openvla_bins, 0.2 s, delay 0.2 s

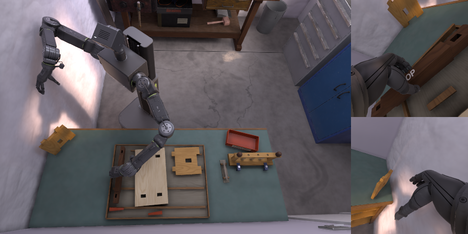R -726 -168 1104, -4 65 76, -59 60 -54, 81, tips 13 -10 103, 18 89 104, 3 90 105, -11 90 102, -24 88 86. L -354 346 1190, -5 48 88, 100 8 2, 44, tips 13 -11 105, 17 -68 105, 3 -67 105, -10 -68 102, -23 -70 92. Base. Camera 1306, 5 -43 -90

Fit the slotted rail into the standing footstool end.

128 128 128 128 128 128 255 128 128 128 128 128 128 128 128 128 128 128 128 128 128 128 128 128 129 128 128 128 140 128 128 128 128 128 128 128 128 128 128 128 128 128 128 128 128 128 128
